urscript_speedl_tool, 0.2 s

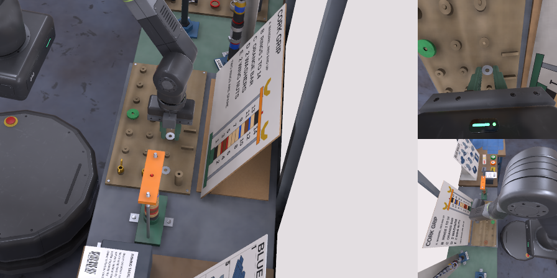R -2 1381 1072, 0 100 0, 99 0 -11, 23. Base. Camera 1402, 6 79 61, 100 -7 0

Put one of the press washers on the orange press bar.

speedl(in_tool([-0.002, -0.002, -0.046, 0.00, 0.00, 0.00]), a=5)
rq_move(209)
set_base([0.000, 0.000, 0.00])
